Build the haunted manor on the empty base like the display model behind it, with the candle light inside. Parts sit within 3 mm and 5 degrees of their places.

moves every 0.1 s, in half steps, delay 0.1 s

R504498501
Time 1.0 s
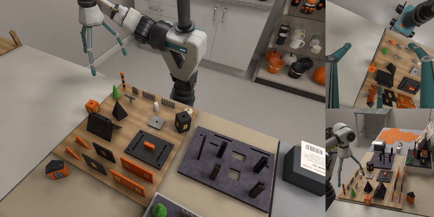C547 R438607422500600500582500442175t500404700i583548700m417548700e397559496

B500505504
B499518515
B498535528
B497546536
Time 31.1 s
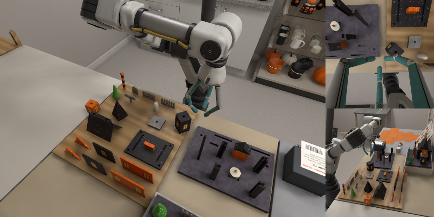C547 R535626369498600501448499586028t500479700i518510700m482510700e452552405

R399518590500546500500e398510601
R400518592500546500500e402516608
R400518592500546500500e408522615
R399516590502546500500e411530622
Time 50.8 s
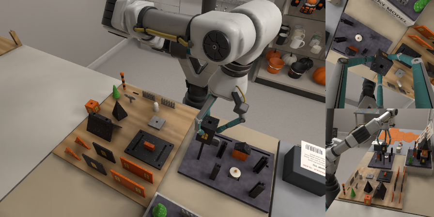C547 R533608336496600502411496545044t500478698i526516699m473516699e472554393

Rt500504499i478494494m522494494
Rt500505499i477494494m523494494
R502502501i478495494m522495494
R502518501
R502540501t500504499i479495494
R502558501i479495495m521495495
R502568501
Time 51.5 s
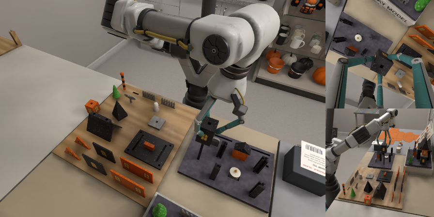C547 R533610336496600502411496545043t500478698i526516699m473516699e471555393

R502572501
R502574501
R502574501i480496495
R502572501t500503499e487528489
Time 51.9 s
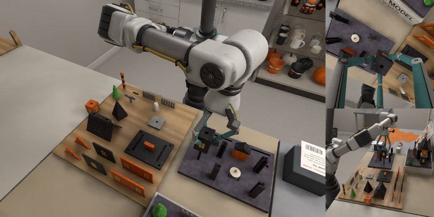C547 R533622336496600502411496545043t500478698i526516699m473516699e468560391

R502572501m520495495
R502572501
R502566501t500505499i477494494m523494494
R502556501i476493493m524493493
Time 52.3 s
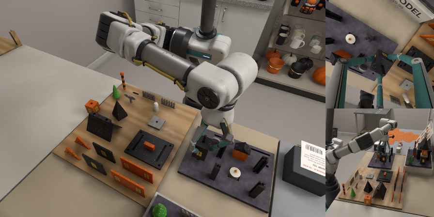C547 R533635336496600502411496545044t500478698i526516699m473516699e465564389

R504536501i476494494m524494494
Ri477495494m523494494
R502504501i478495494
Rt500504499m522495494
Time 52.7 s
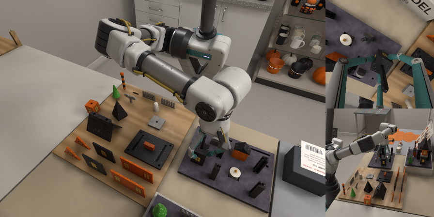C547 R533642336496600502411496545043t500478698i526516699m473516699e464568388

hold
Ri479495494
Rt500502500i489498498m511497498
Rt500501500i500500501m500500501
Rt500499500i501500500m499500500
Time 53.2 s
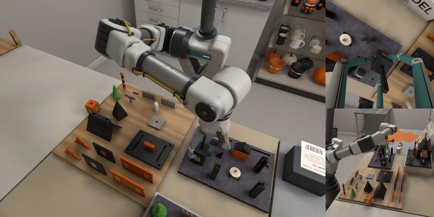C547 R533642336496600502411496545044t500478698i527516699m473516699e464568388

Rt500498500i501501500m499501500
Rt500497500i501501499m499501499
Rt500497500i502502500m498502500
Rt500488501i506503500m494504500
Rm495503500
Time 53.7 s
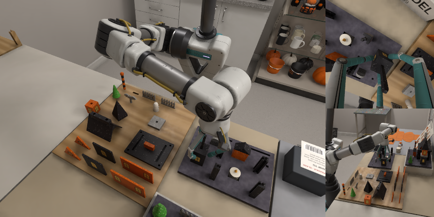C547 R533642336496600502411496545050t500475698i529518699m470518699e464568388

Rt500491501i502501500m497501500
Ri500499500m501499500
Ri499499500m502498500
Rt500499500
hold
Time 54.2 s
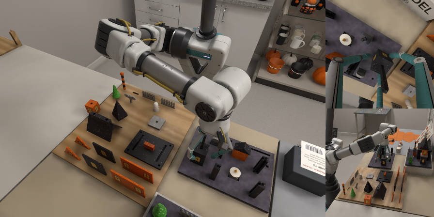C547 R533642336496600502411496545063t500463700i533519700m467519699e464568388

hold
R502486501
R502472501t500497500i502501500m498501500
R502452501t500492500i507504500m493504500
R502438501t500492500
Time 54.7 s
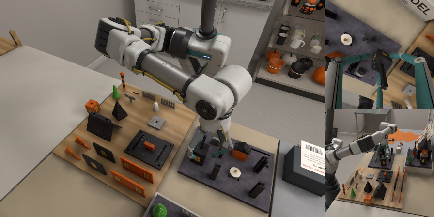C547 R533640336496600502411496545066t500460700i534519700m466519699e464567388

R502422501
R501408504500504500500
R496392509500510500500
R487382520498520500500e505444534
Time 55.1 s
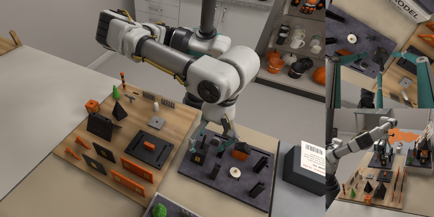C547 R533627336496600502411496546079t500454700i540523699m461523699e466562390

R469390539498540500500
R451414558498560500500
R434462575498578499500
R426508581498588499500
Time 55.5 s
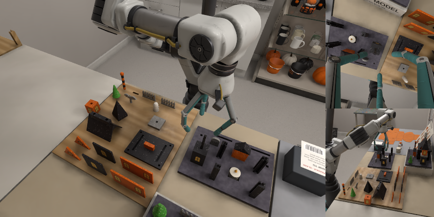C547 R527610343497600501425497566079t500454700i540523699m460523699e464553397

R426546583498590499500
R428568580498588500500e411500572
R433582577498584500500
R435588577500582500500
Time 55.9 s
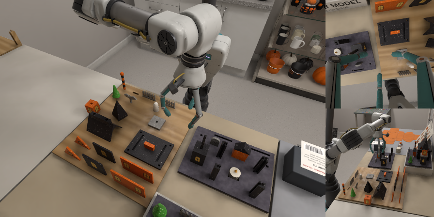C547 R514618356498600500466499594079t500454700i540523699m460523699e448551409

R436590574500580500500
R436592574500578498500
R438592572500576498500e437520568
R441590569500572498500
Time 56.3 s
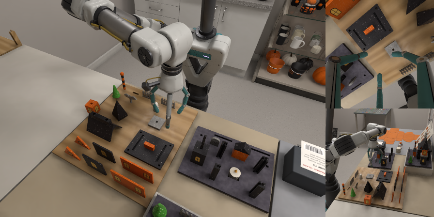C547 R503633368499600500512500599079t500454700i540523699m460523699e436553421

R452578556500560500500
R465564542500546500500
R481540523
R493518512500512500500
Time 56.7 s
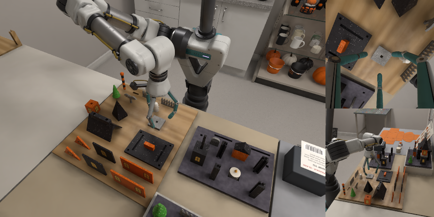C547 R495646377500600500544500590079t500454700i540523699m460523699e427556430

R501504504
hold
hold
R502512500500502502500
R500526498t500503500i498499500m502499500
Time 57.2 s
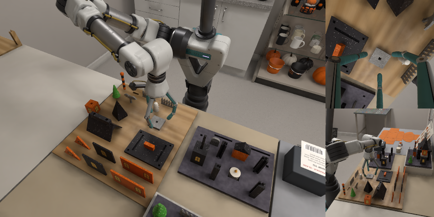C547 R494648378500600500546500589079t500454700i540523699m460523699e426556431

R500536500t500505500i496498500m504498500
R502534500t500505500
R502524501i496498500m504498500
Rt500508498i489494498m511494498
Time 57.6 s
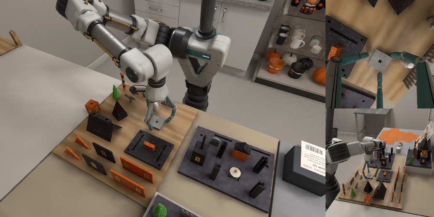C547 R494653377499600500547500588071t500458700i537521700m464521699e426558429

Rt500503500i497498500m503498500
Ri501500500m499500500
Rt500503501i501502501m499501501
Ri500501500
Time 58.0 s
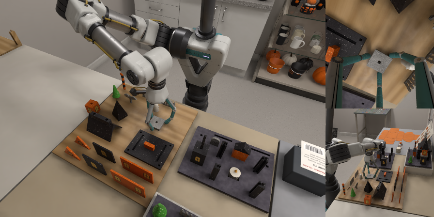C547 R494655378499600500547500588062t500463699i534518699m467518699e426559429

Rt500505500
Rt500503499i494497499m506497499
Rt500508497i486492497m514493497
Rt500513496i480488495m521489495
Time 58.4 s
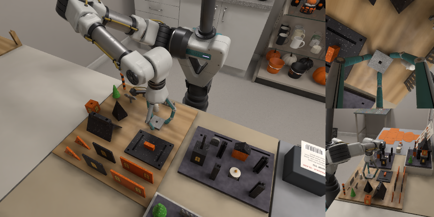C547 R494654377499600500547500588060t500467699i534519699m467518699e426559429

hold
Ri481490496
Rt500511498i480491496
hold
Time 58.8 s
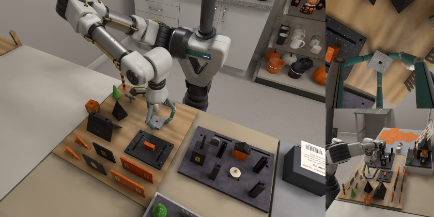C547 R494655378499600500547500588056t500469698i532517699m469517699e426559429

hold
R502486500
R504472499
R507452496
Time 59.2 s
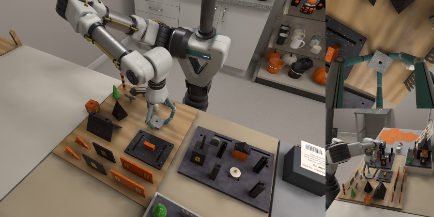C547 R494654378499600500547500588056t500470698i532518699m469517699e426559429

R513436493e513478509
R525416477e523468500
R538402461502500500500e537462484
R554398445502498500500e549462467
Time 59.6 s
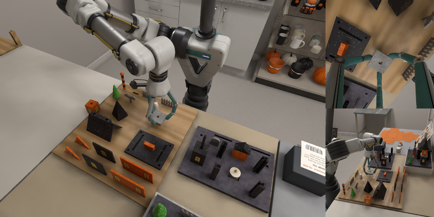C547 R496643375499600500547500588056t500470698i532518699m468517699e428555430

R564400434e564464451
R572408426502498500500e570470441
R577414420502498500500e576474435
R582422417501498498500e582480432
